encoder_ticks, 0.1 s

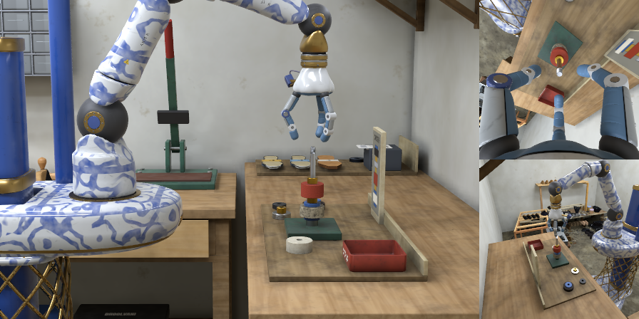R joints 11 22 17 91 -7 69 5, 529 18 244, 0 1 -100, 100 4 0, 64, tips 0 -40 146, 35 20 146, -35 20 146. Torso joints 540. Base. Camera 338 -1628 457, 2 99 -16, 100 -2 0
2177,2296,2247,3078,1974,2830,2106,64,0,-40,146,35,20,146,-35,20,146,540,0,0,2048

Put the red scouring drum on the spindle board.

2176,2300,2246,3084,1973,2820,2107,64,0,-40,146,35,20,146,-36,20,146,540,0,0,2048
